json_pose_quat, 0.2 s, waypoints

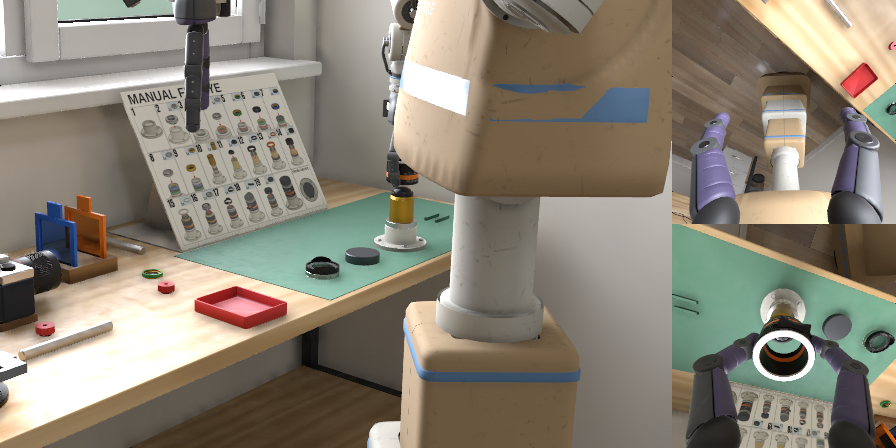R 31 -670 131, 0 -1 -100, 42 91 -1, 52, tips 0 -35 146, 0 34 146. L 347 -13 351, 0 0 -100, 0 -100 0, 126, tips 0 75 146, 0 -74 147. Base. Camera 260 1179 546, -6 -96 -26, -100 5 3
{"right": {"position": [0.031, -0.670, 0.131], "rotation": [0.000, -0.218, -0.976, 0.004], "gripper": 0.052, "thumb": [0.000, -0.035, 0.146], "index": [0.000, 0.034, 0.146]}, "left": {"position": [0.347, -0.013, 0.351], "rotation": [0.001, -1.000, 0.000, 0.001], "gripper": 0.126, "thumb": [0.000, 0.075, 0.146], "index": [0.000, -0.074, 0.147]}, "base": [0.000, 0.000, 0.000]}

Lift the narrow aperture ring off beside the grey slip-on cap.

{"right": {"position": [0.041, -0.657, 0.144], "rotation": [0.001, -0.218, -0.976, 0.001], "gripper": 0.037, "thumb": [0.000, -0.024, 0.144], "index": [0.000, 0.019, 0.143]}}
